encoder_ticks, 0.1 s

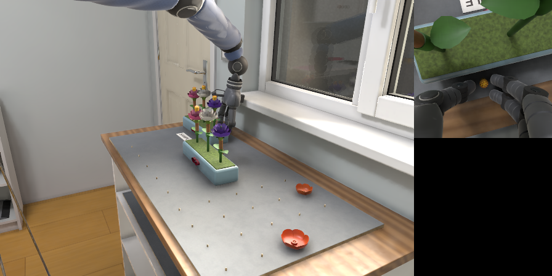R joints 87 -8 -120 40 -67 29 71, 926 136 35, -13 9 -99, 31 95 5, 25, tips 0 -25 177, 15 23 178, -15 23 178. Torso joints 795. Base. Camera 261 -943 469, 44 83 -35, 88 -47 0
3036,1959,679,2508,1281,2377,2855,25,0,-25,177,15,23,178,-15,23,178,795,0,0,2048

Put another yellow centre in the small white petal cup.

3036,1959,679,2507,1281,2377,2855,19,0,-20,177,15,17,178,-15,18,178,795,0,0,2048
